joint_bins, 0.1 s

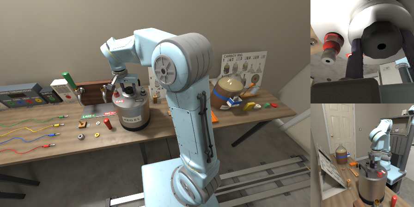R joints -24 20 8 89 -27 85 20, 489 245 264, 0 0 -100, -21 -98 0, 47. Torso joints 396. Camera 18 170 633, 67 -13 -73, -19 -98 0

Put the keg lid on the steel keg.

123 129 120 127 131 129 167 132 128
